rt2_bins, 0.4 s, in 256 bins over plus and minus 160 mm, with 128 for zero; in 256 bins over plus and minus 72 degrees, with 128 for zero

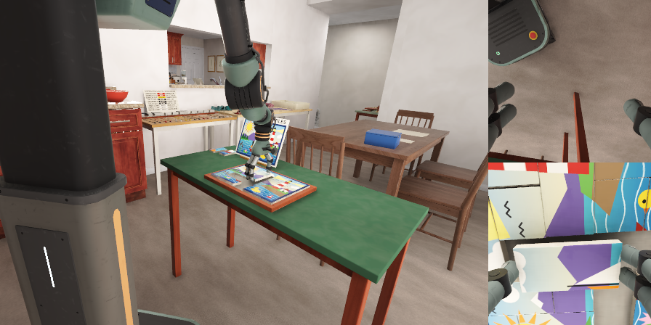R 495 -319 46, 0 0 -100, -80 60 0, 93, tips 0 -56 146, 12 54 146, -12 54 146. L 291 276 185, 0 0 -100, 47 88 0, 103, tips 0 61 145, 12 -59 147, -12 -59 147. Base. Camera -488 -393 422, 94 13 -32, 16 -99 5

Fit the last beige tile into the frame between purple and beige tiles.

0 127 127 117 128 128 128 98 128 128 128 128 128 128 128 128 128 128 128 128 128 128 128 45 128 128 128 128 128 128 128 128 128 128 128 128
